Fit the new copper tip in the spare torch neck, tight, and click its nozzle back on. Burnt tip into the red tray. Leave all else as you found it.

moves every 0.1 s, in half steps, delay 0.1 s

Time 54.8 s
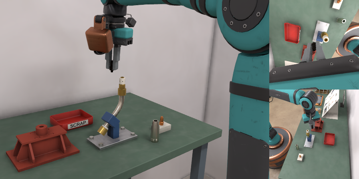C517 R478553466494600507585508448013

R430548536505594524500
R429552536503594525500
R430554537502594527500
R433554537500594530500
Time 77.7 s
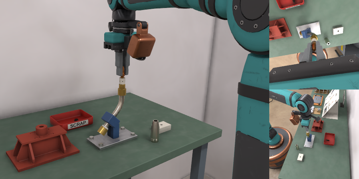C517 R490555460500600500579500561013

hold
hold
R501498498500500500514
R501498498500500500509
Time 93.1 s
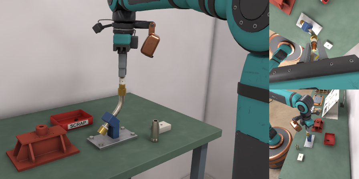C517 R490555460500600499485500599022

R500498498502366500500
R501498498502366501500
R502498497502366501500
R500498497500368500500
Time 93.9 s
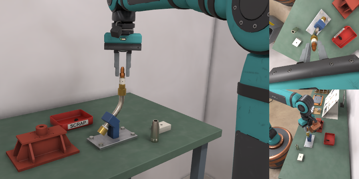C517 R490555460500600500403500475022

R500496498500366500500
R501496498500366500500
R501498498500366500500
R502498499501370502500
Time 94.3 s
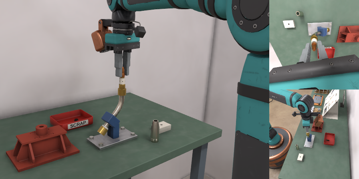C517 R490555460500600500454500411022

R501498497501390502500
R501496498500416500500
R500498498500452500500
R500498498500478500500
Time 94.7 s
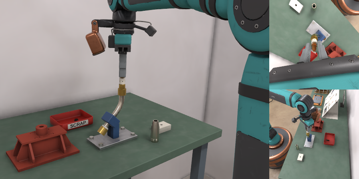C517 R490555460500600500510500400022

hold
R500498498500500500478
R500498498
hold
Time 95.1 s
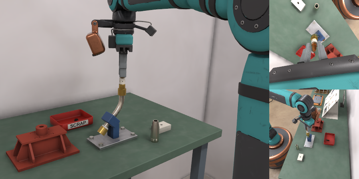C517 R490555460500600500512500401013

hold
R500498498500506500500
R500498498500534500500
R500498498500570500500
R500498498500602500500
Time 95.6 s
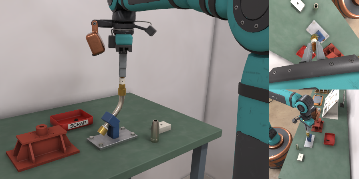C517 R490555460500600500500500400013

R500498498500622500500
R500498498500630500500
R502498499500634500500
R502498499500632500500
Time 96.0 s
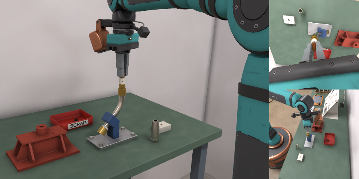C517 R490555460500600500432500427013

R501498498500634500500
R501498498500634500500
R501498498500634500500
R500498500500632500500
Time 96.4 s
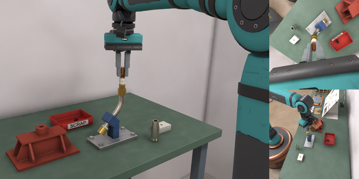C517 R490555460500600500400500501013

R502498500500632500500
R502498499500634500500
R502498499500634500500
R501498499500634500500
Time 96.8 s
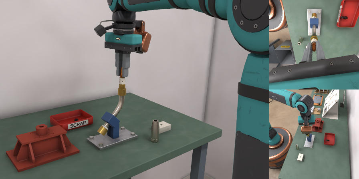C517 R490555460500600500434500575013

R501498498500634500500
R501498498500634500500
R502498498500632500500
R502498498500620500500
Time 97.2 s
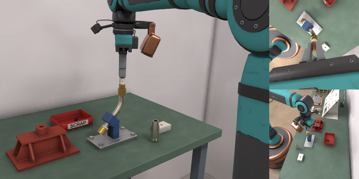C517 R490555460500600500511500599013

R502498500500604500500
R502498499500568500500
hold
R502498499500510500500
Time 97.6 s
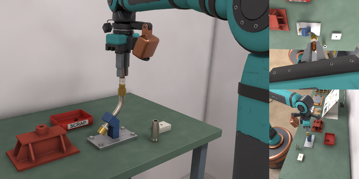C517 R490556460500600500563500578014

hold
hold
R502498499500502500514
hold
hold
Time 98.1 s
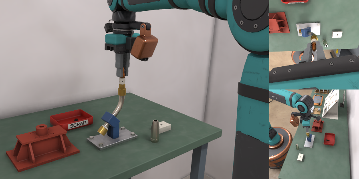C517 R490556460500600500564500576028

hold
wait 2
R500490497
R500478497
R500462497500498500500
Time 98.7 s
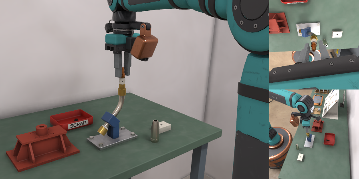C517 R490555460500600500565500576028

R503452497503492500503
R509452495504480502500
R516458492507464502505
R527478489510444500500
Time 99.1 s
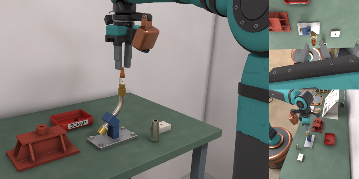C517 R491547460499600501559499581033

R534498486516426499504
R540516485519414497500
R542524481519410494504
R543534481521408493500
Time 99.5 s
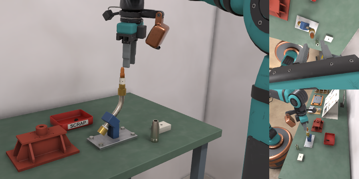C517 R497547458497599510517491598041

R542546482521408490504
R545560482523408487500
R544572482524410484504
R543576481525410484500
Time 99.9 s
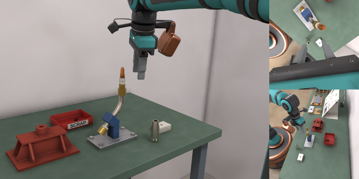C517 R505557455495598520460479589049

R543574480527410480504
R538568479527410478500
R537562478527412474503
R535556477526414472500
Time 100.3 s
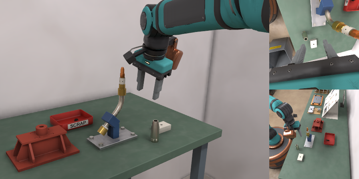C517 R512570452492594532417476550056

R533550477525414470503
R529548480524422469500
R524546486522432472500
R518544493517448479500
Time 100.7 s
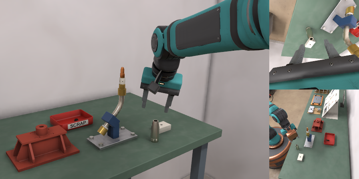C517 R517580448490590541401490498059

R512538499513464485500
R506530503507482491500
R501520504
R500510502500498500500
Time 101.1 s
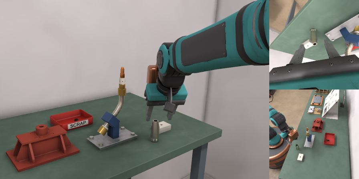C517 R519587449489588546403500477059

hold
hold
hold
hold
R499506504500500500497
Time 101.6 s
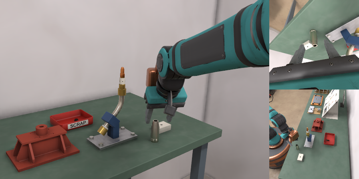C517 R519588449489588546403500476059

R498518510500500500490
R495538519
R496550526500500500495
R495558530
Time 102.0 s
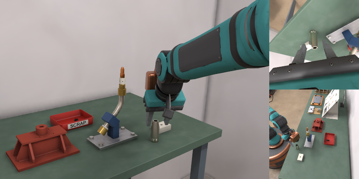C517 R518593452489588546403500476044

R495556530
R494548523
R496536517
R497522512
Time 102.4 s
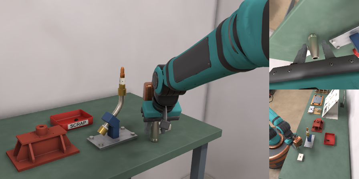C517 R517603457489588545403500476044

R498512508
R500506502
hold
R500498498
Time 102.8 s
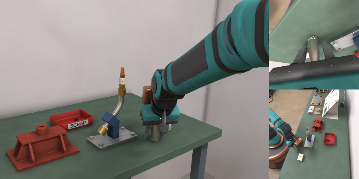C517 R517605458489588546403500476044

R500496498500500500460
R500496498500500500460
R500498498500500500466
hold
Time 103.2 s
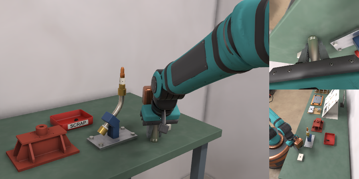C517 R517605458489588546403500476026

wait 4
R502498500
hold
hold
hold
R500492498
R500480498
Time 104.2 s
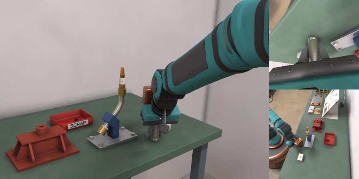C517 R517605458489588545403500476026

R498458500
R496438499
R492412500500496500500
R485394501500494500500
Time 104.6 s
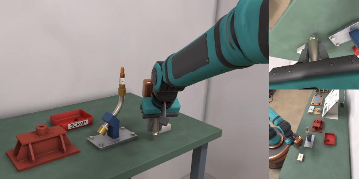C517 R516595458489588546403500476026

R479378503500492502500
R474372505499492502500
R469368506500492500500
R465370506500492500500
